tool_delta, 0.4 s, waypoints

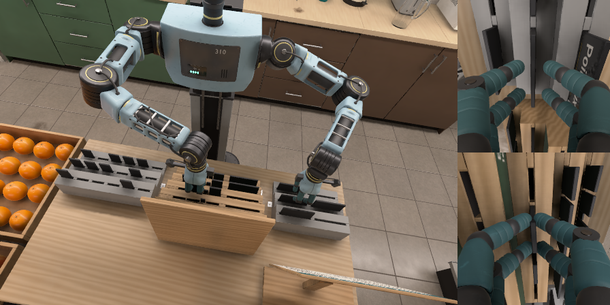R -37 765 397, 0 100 3, 16 -3 99, 0, tips 19 -9 130, 19 7 130, -19 9 130, -19 -7 130. L 331 809 399, 0 100 0, -15 0 -99, 19, tips 19 18 131, 19 -18 131, -19 -18 131, -19 18 131. Base. Camera 1754, 7 82 57, 100 -9 0

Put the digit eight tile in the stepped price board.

R501501502500500500499t500499500i500502500m500501500r500498500 L500500501500500500501t500501500i500500500m500500500r500500500 B500500500
